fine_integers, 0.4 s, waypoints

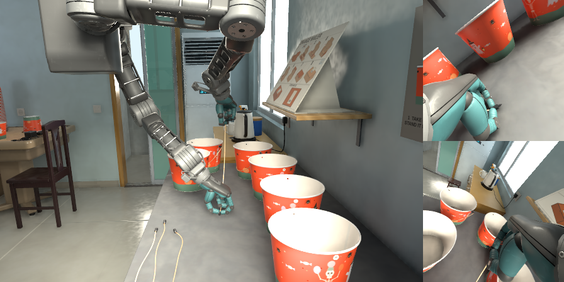R 444 78 268, 1 1 -100, 66 75 1, 0, tips 18 39 105, 19 55 107, 7 45 63, -10 43 56. L 365 -98 -4, 1 0 -100, -95 32 -1, 0, tips 18 -38 105, 19 -55 107, 7 -44 68, -10 -40 61. Base. Camera 101 -957 453, 26 94 -21, 96 -27 -2
44403,7821,26802,11105,29353,153,0,1792,3855,10514,1879,5486,10726,675,4530,6265,-1003,4348,5574,36476,-9807,-438,-18237,25539,-101,0,1763,-3840,10496,1892,-5475,10739,659,-4391,6809,-1001,-4026,6069,0,0,0

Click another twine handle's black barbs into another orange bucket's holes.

44367,7854,26811,11107,29356,153,0,1992,5355,9714,2405,3594,9131,675,4538,6268,-1002,4356,5577,36392,-9619,68,-18240,25532,-17,0,2000,-5629,9366,2297,-3618,9488,662,-4396,6312,-1001,-4126,5769,-1,-4,6
